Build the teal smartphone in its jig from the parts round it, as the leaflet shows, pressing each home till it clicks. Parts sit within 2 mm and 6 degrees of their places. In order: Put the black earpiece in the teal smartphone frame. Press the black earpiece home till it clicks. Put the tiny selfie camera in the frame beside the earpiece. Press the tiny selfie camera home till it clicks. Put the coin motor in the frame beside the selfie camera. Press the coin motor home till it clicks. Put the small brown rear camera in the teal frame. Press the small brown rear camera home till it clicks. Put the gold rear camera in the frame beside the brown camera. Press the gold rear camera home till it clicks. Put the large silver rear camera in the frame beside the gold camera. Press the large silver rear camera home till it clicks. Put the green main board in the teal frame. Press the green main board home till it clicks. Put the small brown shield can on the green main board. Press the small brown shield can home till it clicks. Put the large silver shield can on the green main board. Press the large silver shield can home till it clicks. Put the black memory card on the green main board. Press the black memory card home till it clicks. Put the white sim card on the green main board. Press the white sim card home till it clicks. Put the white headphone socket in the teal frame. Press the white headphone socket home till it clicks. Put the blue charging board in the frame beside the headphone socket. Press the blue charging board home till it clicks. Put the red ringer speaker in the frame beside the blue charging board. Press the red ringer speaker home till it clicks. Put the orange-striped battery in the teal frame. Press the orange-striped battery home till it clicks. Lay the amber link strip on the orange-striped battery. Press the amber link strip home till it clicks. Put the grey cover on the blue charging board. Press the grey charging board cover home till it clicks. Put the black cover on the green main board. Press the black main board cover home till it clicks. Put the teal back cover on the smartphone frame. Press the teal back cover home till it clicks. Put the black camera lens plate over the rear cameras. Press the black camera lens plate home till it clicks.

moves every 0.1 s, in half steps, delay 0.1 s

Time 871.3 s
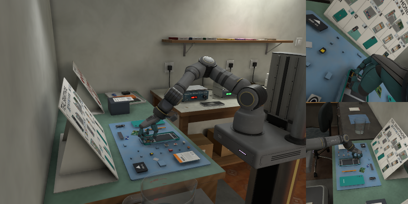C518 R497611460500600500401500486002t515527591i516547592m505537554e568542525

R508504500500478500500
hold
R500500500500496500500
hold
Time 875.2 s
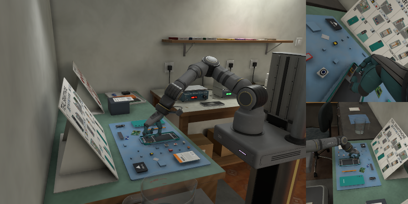C518 R502610463505600501406505468005t515526590i515552592m505536562e573542531

R483510486496510513500t500503500i500495500
R484510487497508511500t500503500i500495500
R489508489497506508500i500495500
R493510493t500503500
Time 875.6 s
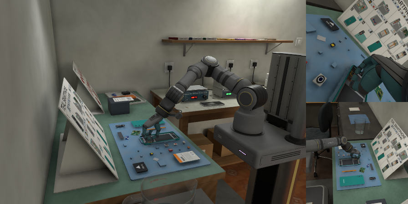C518 R499611461499600500404499472000t515530590i516546592m505536562e572542530

R496514496t500504500
Ri500498499
Rt499504500
R499504501500492500500t500501499
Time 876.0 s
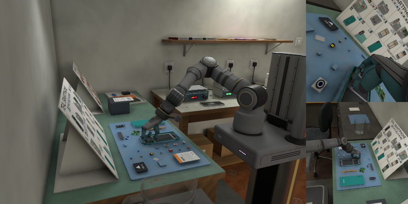C518 R498613460497600499404497473000t515533591i516543592m505536562e571543529

R499504501500484500500t500501499i500497499m500500498
Rm500500497
R501502501500490500500
R501498501m500500497
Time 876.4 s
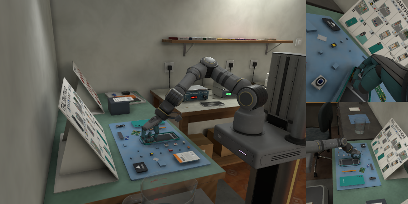C518 R498613460497600498405496468000t515533590i516543591m505536561e571543530

R500492503
R497484508e506500506
R494476514
R494480514t500502499m500500499
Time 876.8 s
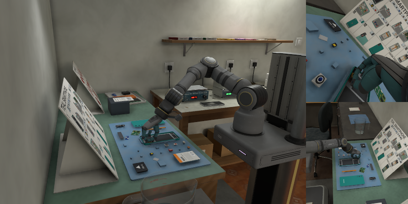C518 R498612461497600499406496466000t514533590i516542592m505536558e572543530

hold
hold
R499498501
hold
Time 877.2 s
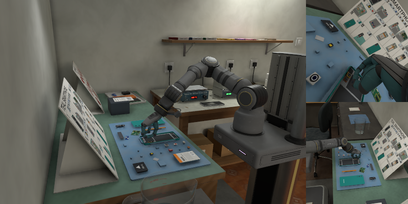C518 R498610462497600499406496466000t514533590i516542592m506536557e573543531

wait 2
R500502497500496500500
R500504494500490500500
R501508490500484500500
R503510489500480500500
R501510490500482500500
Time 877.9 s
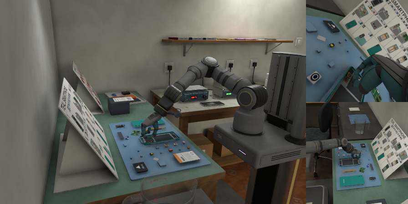C518 R498610462497600498407496462000t514533590i516542592m506536557e573543531

R501508493500486500500
R500510494
R500514497
hold
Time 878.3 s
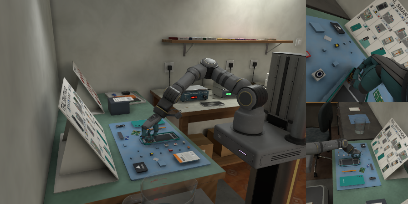C518 R498612460497600498411496454000t514533590i516542592m506536557e572545532

R500508500500502500500
R500504500500516500500i501498499
R500504500500530500500e494492489
R500502500500528500500
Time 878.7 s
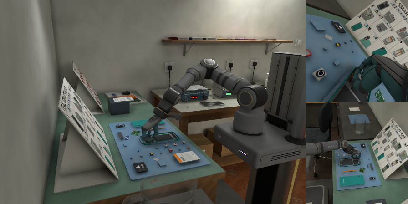C518 R498613460497600498410496456000t514533590i516542591m506536557e572545532

Ri500498499
R500498500500508500500
R499492501
R497484508
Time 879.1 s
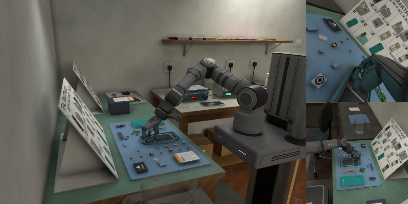C518 R498613460496600498406496467000t514533590i517542591m505536557e571544530

R496476516
R496480516
hold
hold
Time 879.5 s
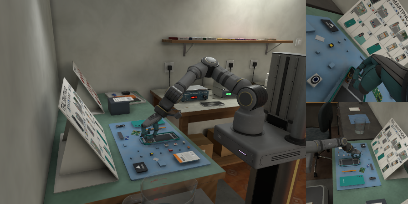C518 R498610462496600499406496467000t514533590i516542591m505536557e573543531

hold
hold
R517504497504500490500t501501499i500499499
R531510494507500482500t500498500i499504500m500500502
R531510494507500482500t500494500i499508500
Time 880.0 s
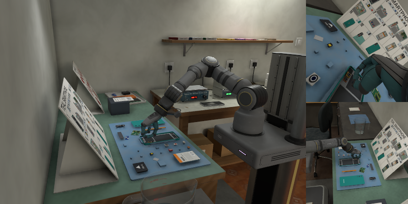C518 R498610463497600499405497468000t514533590i516542591m505536557e573543531

R518510496t500494500i499509500
R507506499m500500502
R503508500
R500512500m500500502
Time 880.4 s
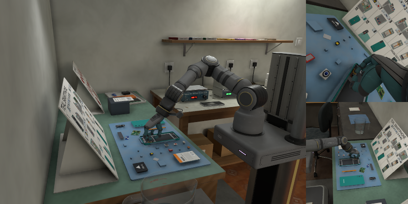C518 R502612462505600502406505468003t514528590i515551591m506536559e572542530

R500518500m500500502
R500520500
R500522500i500501501
R500524500
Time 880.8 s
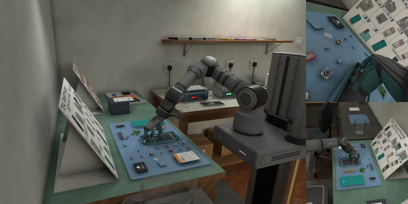C518 R502613462505600502406505468004t515527590i515551590m506536562e572542530

R501526501i499502503
hold
Ri498503505
Ri498504506
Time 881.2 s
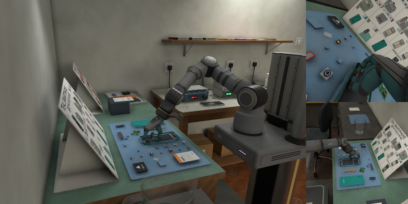C518 R502614462504600501406504467004t515527590i516550588m506536562e572542529

Ri498505507
hold
Ri498506508
hold
Ri498507508
R501512501t500497501i497511508e497508503
R501490501501500499500i497512508e504500504
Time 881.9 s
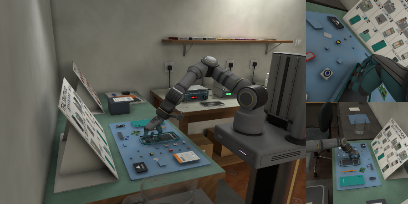C518 R502614462503600501406503467004t515527590i515550590m506536562e572542530

R507474496500500500500i497513507e510490504
R520466486499502504500i497513506e517480503
R541468473497504506500i498510502e520472500
R566476459497504508500i501497497e520468497
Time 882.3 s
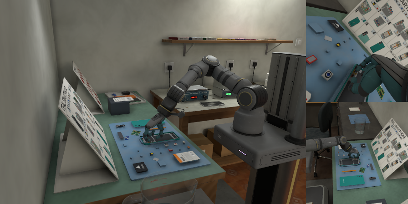C518 R504610461502600501405502468013t514524591i513563597m506536562e573541530

R572488459499504507500i502492495e517472494
R559498466499504507500i502492495
R540502477
R520504489
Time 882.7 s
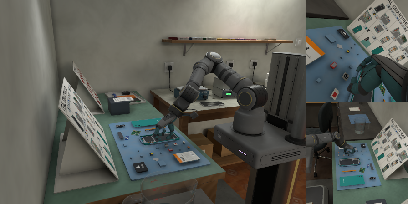C518 R514608455498600500405498470010t515524591i514556592m506536562e576537530

hold
hold
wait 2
R500508497500494500500
R501516493500488500500
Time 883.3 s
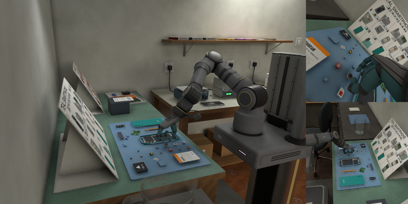C518 R516609454497600499404497471009t515524591i515556592m506536562e576536529

R501520493500488500500
R501520496
R499516499
R500512500
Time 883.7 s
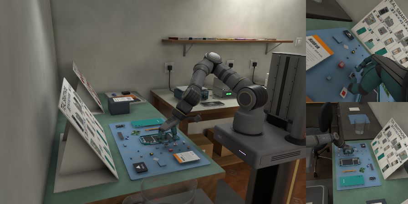C518 R516611453497600499406497465009t515524591i515556592m506536562e575538530

hold
hold
hold
hold
